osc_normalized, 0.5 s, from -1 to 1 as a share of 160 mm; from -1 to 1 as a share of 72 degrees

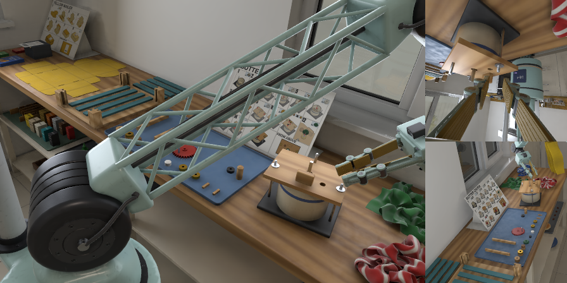R 659 -227 191, -61 62 -49, -71 -70 0, 34. Base. Camera -148 -395 716, 67 53 -53, 65 -76 7

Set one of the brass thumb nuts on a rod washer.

[-0.101, 0.342, 0.141, -0.140, -0.162, 0.102, 0.54, 0.000, 0.000, 0.000]
